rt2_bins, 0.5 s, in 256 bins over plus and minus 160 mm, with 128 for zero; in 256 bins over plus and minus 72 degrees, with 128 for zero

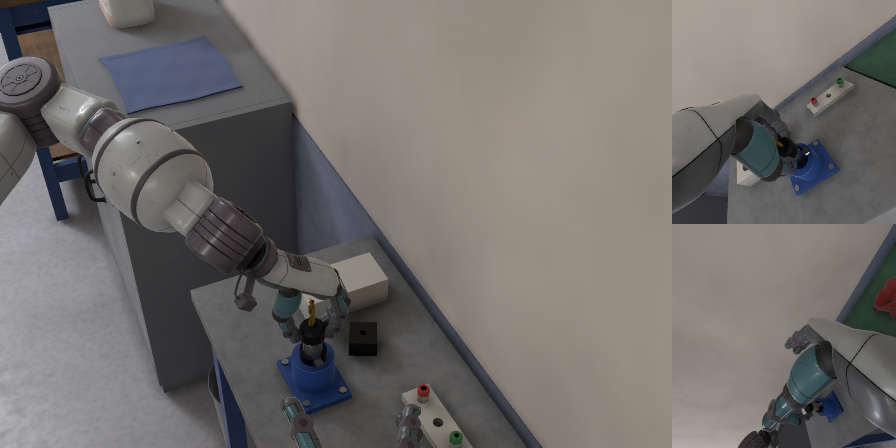R 691 -182 362, 23 96 17, 92 -16 -35, 119, tips 21 -14 152, 30 130 154, 6 130 155. L 746 148 139, 1 2 -100, -100 0 -1, 32, tips 24 -32 153, 34 -86 155, 8 -84 154. Base. Camera 491 -685 1123, 25 71 -66, 94 -34 0

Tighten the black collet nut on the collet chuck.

0 128 128 128 128 128 128 0 128 128 128 128 128 128 128 128 128 128 129 128 129 128 133 218 127 128 128 128 128 128 128 128 128 128 128 128
